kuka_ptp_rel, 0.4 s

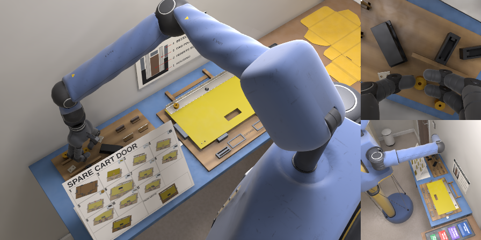R joints 85 15 -115 80 -64 -1 60, 808 -21 34, 0 -1 -100, -10 99 -1, 14, tips 0 -21 160, 15 13 159, -15 17 161. Torso joints 910. Base. Camera 17 407 1402, 36 -46 -81, -79 -62 1

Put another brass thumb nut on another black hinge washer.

PTP_REL {A1 2.78, A2 5.72, A3 0.05, A4 6.62, A5 -0.60, A6 -0.03, A7 2.08}
GRIP(10.1)
SET_index({index_x 0.0, index_y 1.0, index_z 0.3})
